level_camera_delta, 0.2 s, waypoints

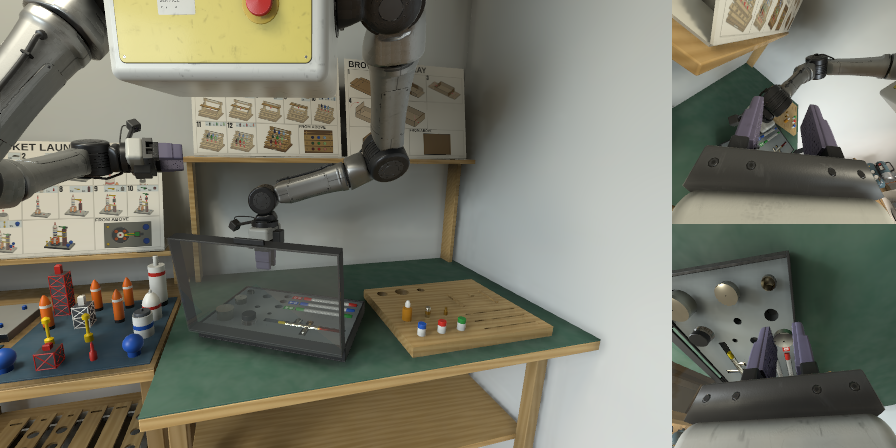R -183 306 874, 0 100 -1, 21 1 98, 22. L -387 31 848, 91 0 40, 35 -50 -79, 47. Base. Camera 422, 0 22 98, 100 -2 0

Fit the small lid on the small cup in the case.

R465518496501504501492 L500500500 B500500500
